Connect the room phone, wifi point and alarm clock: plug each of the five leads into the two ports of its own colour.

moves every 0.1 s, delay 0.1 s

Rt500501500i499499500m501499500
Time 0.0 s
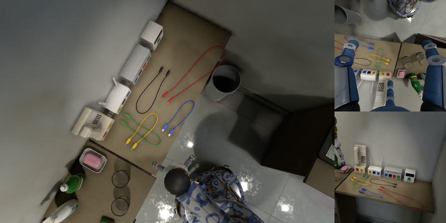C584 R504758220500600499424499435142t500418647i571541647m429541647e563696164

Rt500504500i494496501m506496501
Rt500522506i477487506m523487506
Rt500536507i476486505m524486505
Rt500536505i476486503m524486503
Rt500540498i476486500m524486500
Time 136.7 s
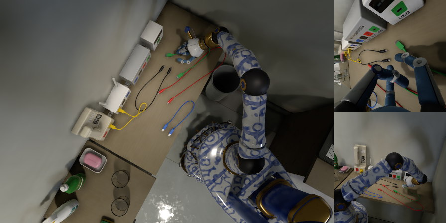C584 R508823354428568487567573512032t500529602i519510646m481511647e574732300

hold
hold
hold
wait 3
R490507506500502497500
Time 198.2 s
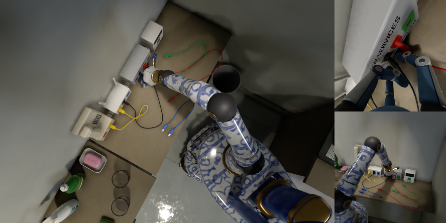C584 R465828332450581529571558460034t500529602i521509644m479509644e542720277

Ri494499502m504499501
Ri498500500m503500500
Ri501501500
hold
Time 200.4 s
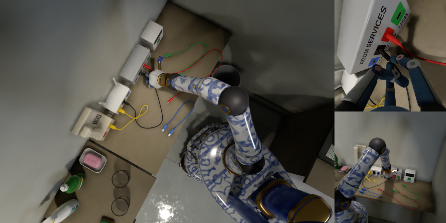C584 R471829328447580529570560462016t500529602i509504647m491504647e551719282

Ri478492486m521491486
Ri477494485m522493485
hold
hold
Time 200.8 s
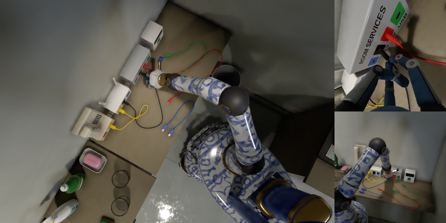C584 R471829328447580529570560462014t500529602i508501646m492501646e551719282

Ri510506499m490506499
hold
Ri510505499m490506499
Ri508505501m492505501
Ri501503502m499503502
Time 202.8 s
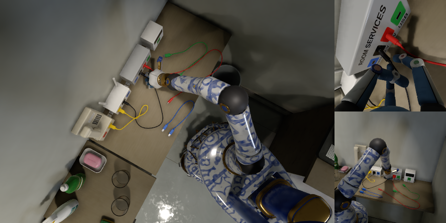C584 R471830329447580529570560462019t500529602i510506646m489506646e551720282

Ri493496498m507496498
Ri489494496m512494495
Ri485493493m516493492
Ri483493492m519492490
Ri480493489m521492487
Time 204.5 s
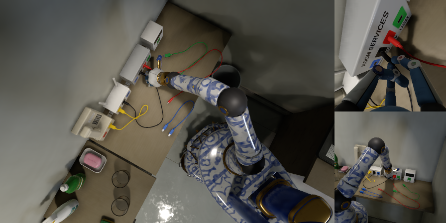C584 R470829330447580528570560461018t500529602i508507646m492507646e550719281

R494500503i483487489m516484488
R491498504i484487489m515484488
R488497505
R488497505
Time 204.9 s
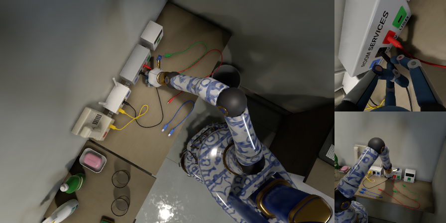C584 R470829330448580528570560461016t500529602i508504645m492505645e549719281

Ri495498499m504498500
Ri492496498m506497500
Ri488492496m509493498
Ri488487495m510487496
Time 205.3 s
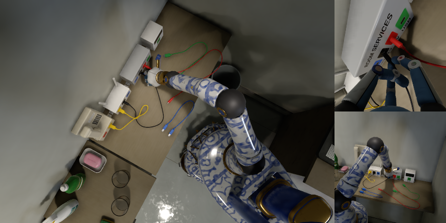C584 R469827330448580528570560462018t500529602i508508647m493508646e548719280

R492502503i488482491m511481492
R492503503m512476487
R491504503
R488502505
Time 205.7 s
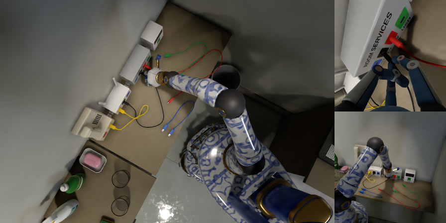C584 R469828330448581528571559461017t500529602i508507648m493506647e548719280

R485499507
R484498508
hold
hold
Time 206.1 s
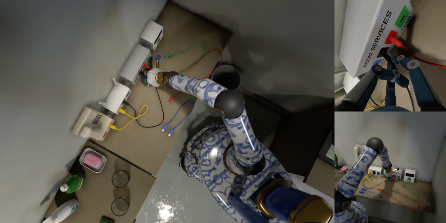C584 R469828330448581528571559461016t500529602i508507647m494506646e547719279

hold
R484499508
R482499510
hold
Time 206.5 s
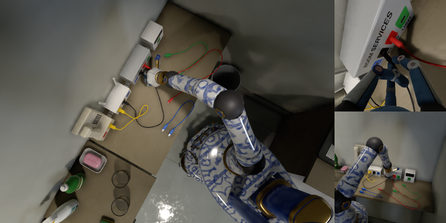C584 R469828330448581528571559461017t500529602i508508647m493507646e546719279

hold
hold
Ri502499500m500494498
Ri507504500m490505499
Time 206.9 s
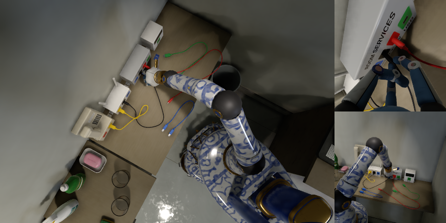C584 R467829330448581527571558461020t500529602i508511648m493509647e545720279

Ri509503500m489504499
Ri508496499m488503499
R499499500i502497499m496502500
Ri499496499m501498501
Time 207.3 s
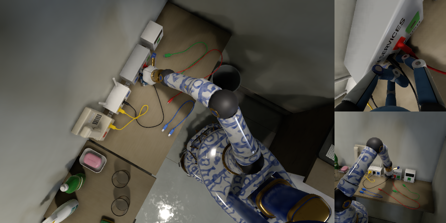C584 R464828332447580528570560462033t500529602i517514648m483514646e544721279

Rm504496500
hold
hold
Ri500499499
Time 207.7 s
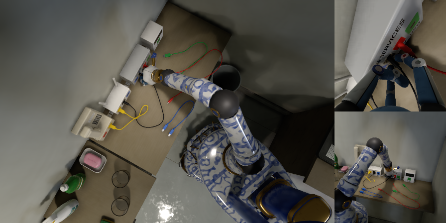C584 R464828332447580529570560462030t500529602i516511648m483511647e544721279

Rm500499500
hold
R501498500500499500500
R504488502500498500500
R510479505500496501500
R525482513501490503500
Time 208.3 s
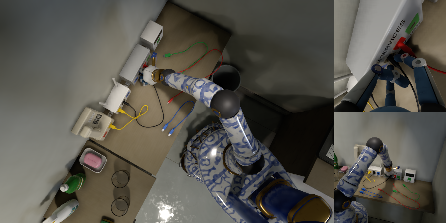C584 R465826333447580528571560463029t500529602i516510647m484510647e545720279

R540488521502483504500e556501530
R547493525501480505500e558508530
R547496525501479506500e554515528
R547500526501479507500e547520525
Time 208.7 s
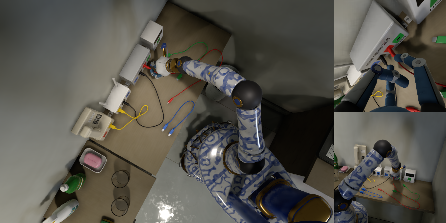C584 R479820340438577517574564479029t500529602i516510647m484510647e565719288

R548504526500479506500e534522522
R547509525499480506500e521526522
R542512523499482506500e513529521
R526509514500489503500e507520514
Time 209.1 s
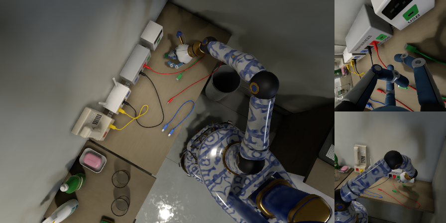C584 R497820349430571500571570500029t500529602i516510647m484510647e580728297

R509504504500496501500
hold
hold
Ri504502500m497502500
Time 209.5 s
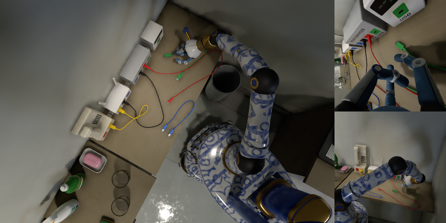C584 R506823354427568490567573510029t500529602i516510647m484510647e582734301

hold
Ri503501500
hold
Rm499500500
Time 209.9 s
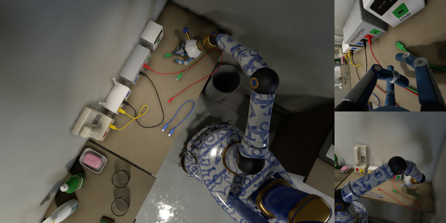C584 R506823354427568490567573509033t500529602i519511647m481511647e582734301

hold
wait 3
R487509508501497496500e478510506
R475519515501495492500e455520509
R474524514501495492500e456523508
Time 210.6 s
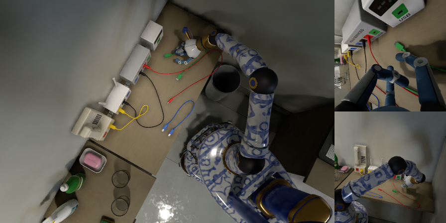C584 R504825355429570489569572511034t500529602i519511647m480511647e579735302

R482522509501496495500e471521505
R492518505
R497515502501500499500
R500509500
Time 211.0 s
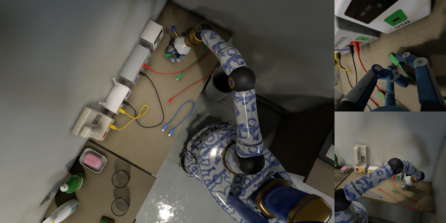C584 R496835359436575485573566516034t500529602i519511647m480511647e565745305

Ri501502501
Ri501505502m500505502
Ri501508502m499508502
Ri490500502m511500502
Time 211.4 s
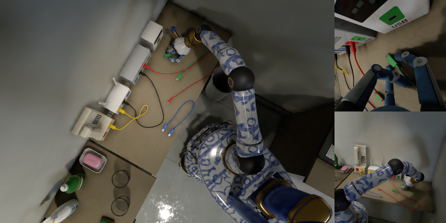C584 R496836360436575486574566516032t500529602i519509646m481509646e565745306

Ri484496497m516496497
Ri483496496m518497496
Ri479495491m521495490
Ri478496489m523496488
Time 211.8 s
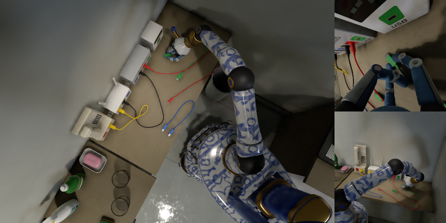C584 R496836360436575486574566516023t500529602i514505647m487505647e565745306

hold
hold
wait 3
Ri482494490m518494490
Ri481493490m519493490
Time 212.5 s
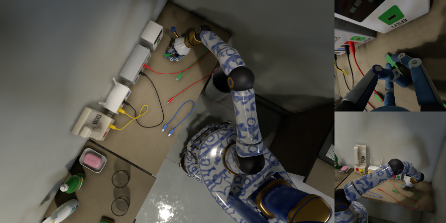C584 R496837360436576486574566516022t500529602i513504647m487504647e565746306

Ri481494490m519494490
Ri481497491
Rm518498491
Ri481497491m518497491
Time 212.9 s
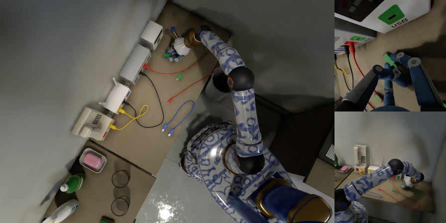C584 R496837359436575486574566516021t500529602i513501646m487501646e565746306

hold
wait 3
R501486500500501501500
R503471499500504502500
R506463498499508504500
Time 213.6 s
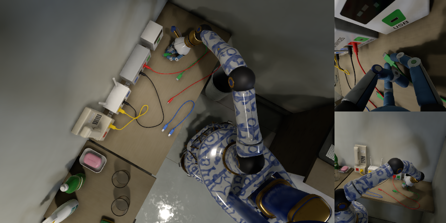C584 R496833360435575487573566515021t500529602i513501646m487501646e566744305

R509461497499512506500
R511459497499514508500
R512457497499514508500
R513458498500512507500e522471479
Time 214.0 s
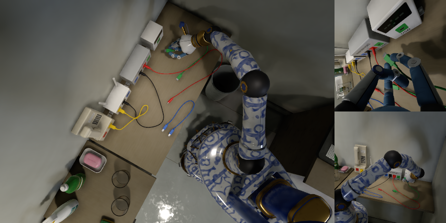C584 R500815359427568499568573501021t500529602i513501646m487501646e573729298

R514458499500510507500
R517457501500509507500
R517457502501508506500
R517457502501507505500
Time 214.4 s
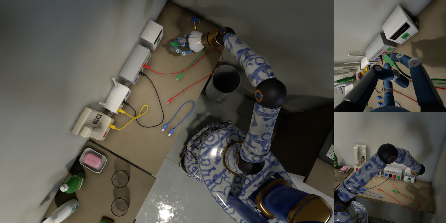C584 R507796359421561512560580491021t500529602i513501646m487501646e581717288

R518457502501506505500
R518457503501506506500
R517457502501506506500
R516457502501506505500
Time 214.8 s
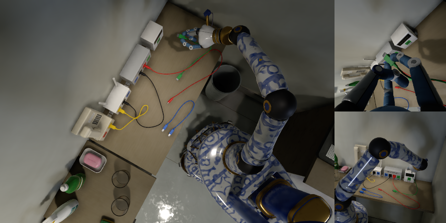C584 R515777360418554521552584487021t500529602i513501646m487501646e585709277

R514457502501506505500
R509458502501506504500
R504458501501505504500
R498458500501505503500
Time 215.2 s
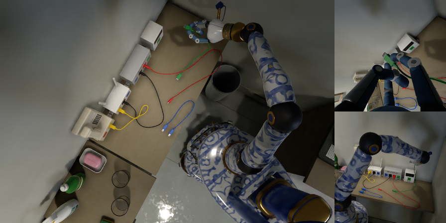C584 R520758361417548530545588484021t500529602i513501646m487501646e585703267

R494459500501505503500
R491459499501504503500
R489459499501504502500
R487459499501504502500
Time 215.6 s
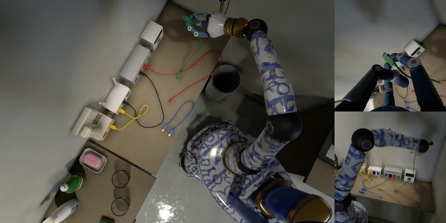C584 R517740361418544536541590482021t500529602i513501646m487501646e583700260

R487459498501504502500
R487459499501504502500
R488462499502504502500
R493476499
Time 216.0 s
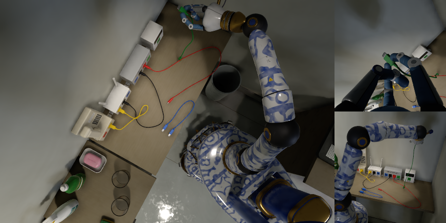C584 R511722361419542541537591481021t500529602i513501646m487501646e581698256

R498492499500501501500
R500500501
hold
hold
